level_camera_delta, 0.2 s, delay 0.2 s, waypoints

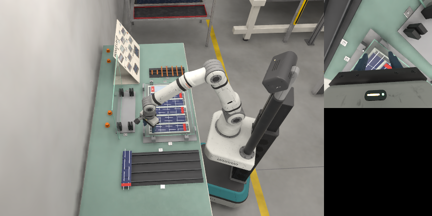R -76 1250 816, -3 100 0, -73 -2 68, 60. Base. Camera 1322, 0 79 61, 100 0 0

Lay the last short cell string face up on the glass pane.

R453500408501465499500 B501500500
